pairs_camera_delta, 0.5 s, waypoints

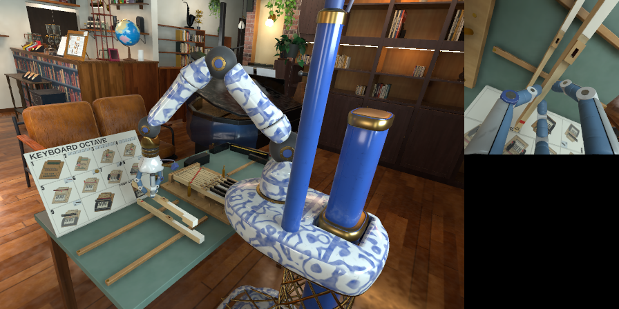R -303 137 990, -8 92 38, -61 26 -75, 23, tips 0 -8 147, 21 14 147, -22 14 146. Base. Camera 650, 8 -92 -38

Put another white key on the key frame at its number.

position x=+111 y=-59 z=+151 rotation rx=+0.1 ry=+0.2 rz=-0.4 grip=-15 thumb thumb_x=+0 thumb_y=+13 thumb_z=-7 index index_x=-3 index_y=-10 index_z=-3 middle middle_x=+3 middle_y=-10 middle_z=-3 | base forward=+0 left=+0 turn_left=+0.0
